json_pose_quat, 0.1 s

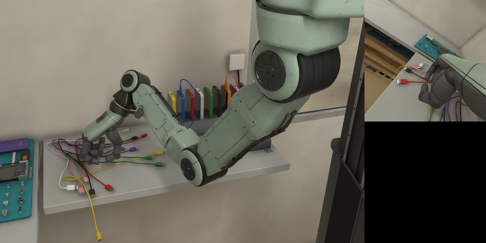R 505 -397 904, -3 10 -99, 97 25 0, 6, tips 22 38 128, 24 74 131, 8 52 89, -13 48 80. Camera 285 672 1612, -2 -88 -47, -100 2 -1
{"arm": {"position": [0.505, -0.397, 0.904], "rotation": [0.044, -0.610, -0.790, -0.031], "gripper": 0.006, "thumb": [0.022, 0.038, 0.128], "index": [0.024, 0.074, 0.131], "middle": [0.008, 0.052, 0.089], "ring": [-0.013, 0.048, 0.080]}}

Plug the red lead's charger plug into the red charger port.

{"arm": {"position": [0.504, -0.375, 0.903], "rotation": [0.051, -0.509, -0.859, -0.031], "index": [0.024, 0.074, 0.130], "middle": [0.008, 0.052, 0.090]}}
